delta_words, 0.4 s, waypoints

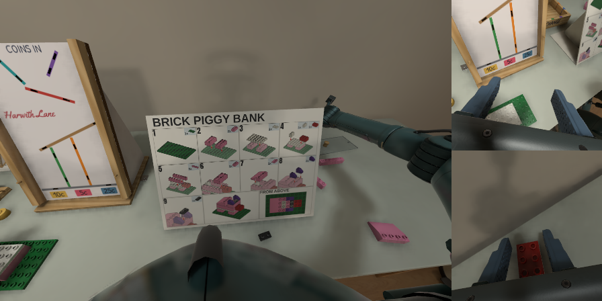R 420 407 637, 25 61 75, 95 0 -31, 45. L -487 216 74, 44 64 63, 82 1 -57, 73. Base. Head -5 43. Camera 439, 0 68 73, 100 0 0

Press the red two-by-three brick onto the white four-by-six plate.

R left 1 down 12 tipaway 0 L right 0 B500500500
